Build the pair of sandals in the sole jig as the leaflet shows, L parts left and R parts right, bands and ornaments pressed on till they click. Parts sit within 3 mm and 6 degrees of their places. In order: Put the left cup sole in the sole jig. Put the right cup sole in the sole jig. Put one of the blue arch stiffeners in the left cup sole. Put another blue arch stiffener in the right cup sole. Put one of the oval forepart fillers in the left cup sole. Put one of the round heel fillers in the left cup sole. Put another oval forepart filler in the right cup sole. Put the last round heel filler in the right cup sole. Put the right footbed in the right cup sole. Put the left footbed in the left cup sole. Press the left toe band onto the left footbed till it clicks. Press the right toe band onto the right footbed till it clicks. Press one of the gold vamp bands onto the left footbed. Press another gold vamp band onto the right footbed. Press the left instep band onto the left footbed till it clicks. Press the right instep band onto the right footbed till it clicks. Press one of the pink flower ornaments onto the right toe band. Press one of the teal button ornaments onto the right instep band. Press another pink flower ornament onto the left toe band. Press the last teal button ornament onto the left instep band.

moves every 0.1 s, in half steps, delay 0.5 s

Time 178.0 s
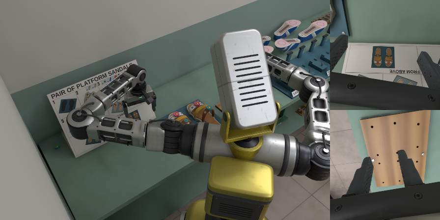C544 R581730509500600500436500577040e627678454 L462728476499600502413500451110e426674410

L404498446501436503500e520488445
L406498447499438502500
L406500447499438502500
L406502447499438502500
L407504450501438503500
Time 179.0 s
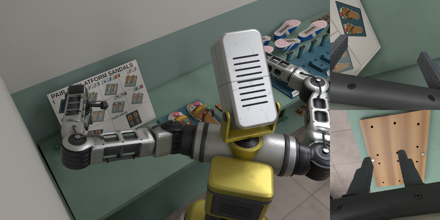C544 R581730509500600500436500577040e627678454 L410728447496600500513500401110e434664379

L466574511
L478564515e484532528
L484548512502500501500
L492524507
hold
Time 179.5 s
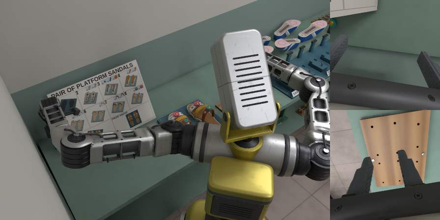C544 R581730509500600500436500577040e627678454 L389738439496600497554499416110e431668384

L500500500499500502500
hold
hold
L488506514500506500500
L473514528500514500500
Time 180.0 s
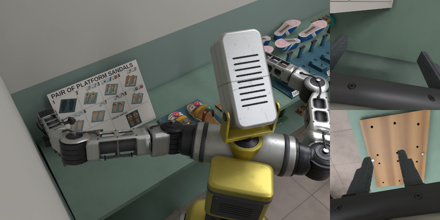C544 R581730509500600500436500577040e627678454 L384750442496600498555500416110e429673389

L462524539500524500500
L459528541500532500500
L465524533500532500500
L475518525500530500500
L482516515500526500500
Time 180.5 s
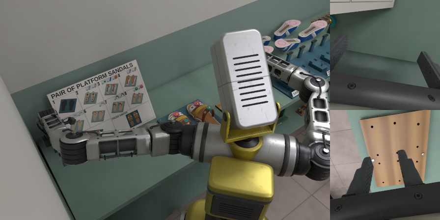C544 R581730509500600500436500577040e627678454 L383751443495600497552500415110e428675393

L486516513500524500500
L490514510500522500500
L491510509502518501500
L492510507502516501500
L493512505500516500500
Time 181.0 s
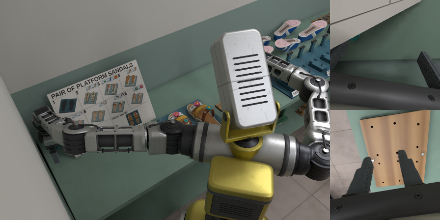C544 R581730509500600500436500577040e627678454 L374757452496600498527500404110e425681405

L497516505499512502500
L498516503499508502500
L500518500500506500500
L500518500500504500500
L500510500
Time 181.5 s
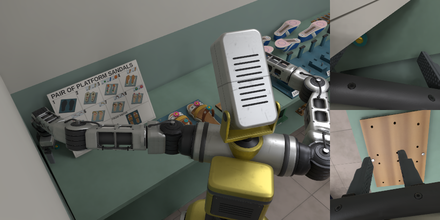C544 R581730509500600500436500577040e627678454 L371761454495600500509500400110e425683410

hold
L498500499500500500500
hold
hold
L500500500500500500460
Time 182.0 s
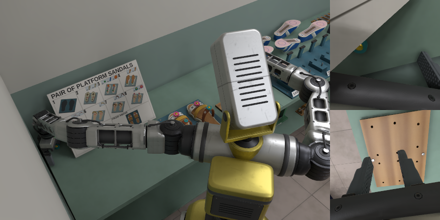C544 R581730509500600500436500577040e627678454 L371765455495600500503500400110e425684412

L500500500500500500460
L500500500500500500460
L500500500500500500460
L500500500500500500460
L500500500500500500470
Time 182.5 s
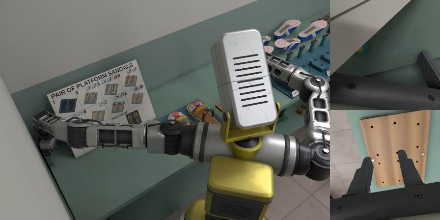C544 R581730509500600500436500577040e627678454 L371765455495600500503500400108e425684412

hold
hold
hold
hold
L501484498500496500500
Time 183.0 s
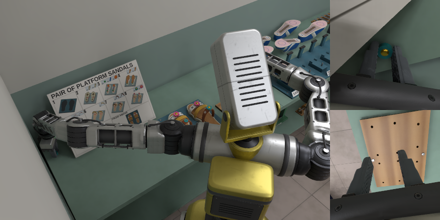C544 R581730509500600500436500577040e627678454 L371765455495600500503500400022e425684412

L502470497500490500500
L507470492500482500500
L512476491500474500500
L515478485500468500500
L520476481501466498500
L527470476501462498500
L533458470500460500500
L538426469500472500500
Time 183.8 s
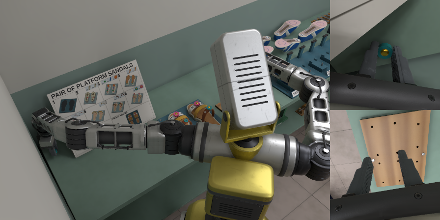C544 R581730509500600500436500577040e627678454 L372760454494600499512500401022e425682408

L545402473500486500500e518462435
L571408487499502497500e521468438
L597430504499514497500
L616458519498524499500
L624478528500530500500
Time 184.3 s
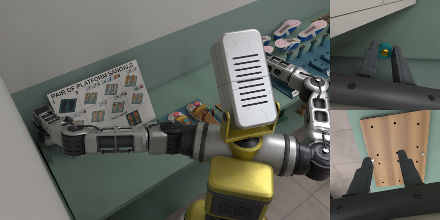C544 R581730509500600500436500577040e627678454 L379751448495600498544500410022e427674394

L627492535501532498500
L628500537500532496500
L628502537499532497500e492506518
L628502537499532497500e487510527
L627500539501532498500e483512543
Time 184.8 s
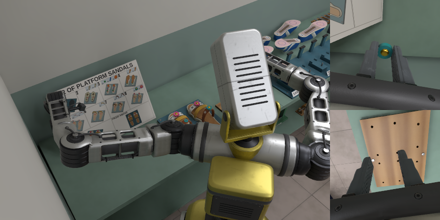C544 R581730509500600500436500577040e627678454 L402732447494600498536500407022e432666382

L627500539501532498500e479514557
L628500537499532497500e478522577
L626502536499532497500e480528597
L626500536501532498500e485540613
L626500536501530498500
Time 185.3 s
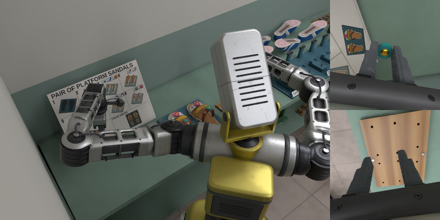C544 R581730509500600500436500577040e627678454 L436731456494600499508500400022e430667387

L625500538500530500500
L624500537498532499500
L626500536499532497500e554574654
L626502536501530498500e576564646
L618508534502528501500e584548628
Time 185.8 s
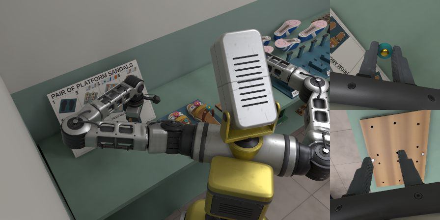C544 R581730509500600500436500577040e627678454 L470731466495600501478500402022e426676414

L605514529500526500500e579526600
L573522520501520498500e556514559
L540526511501510498500e529512526
L516520504501504498500
hold
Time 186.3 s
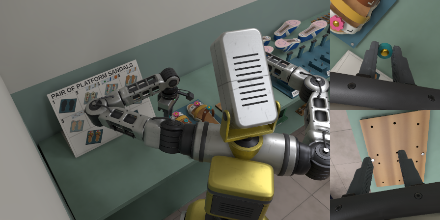C544 R581730509500600500436500577040e627678454 L503731476495600502452500412022e442694454

R500500500
hold
L498502499
L498512499
L500522500
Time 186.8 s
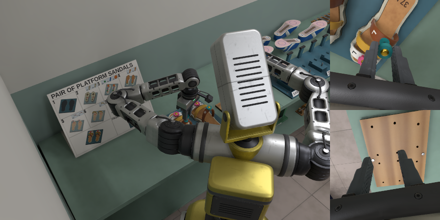C544 R581730509500600500436500577040e627678454 L517736480496600503442500419022e451697462

L500524500
L500522500
L500522500
L500520500
L500520500497500501500
L500518500
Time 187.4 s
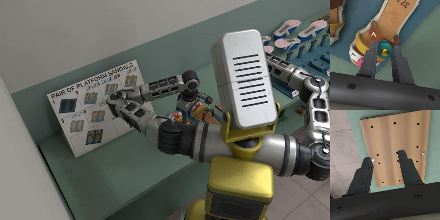C544 R581730509500600500436500577040e627678454 L517739479496600503442500419022e450698462

L500512500
L500506500
L500504500
hold
hold
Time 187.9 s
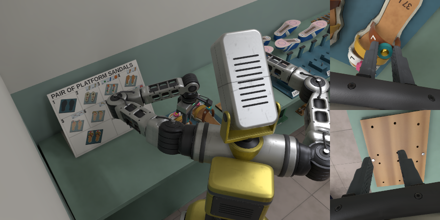C544 R581730509500600500436500577040e627678454 L517741480495600503442500419022e450699462

hold
L500500500500500500500
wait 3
L500500500500500500514
hold
hold
L500486500
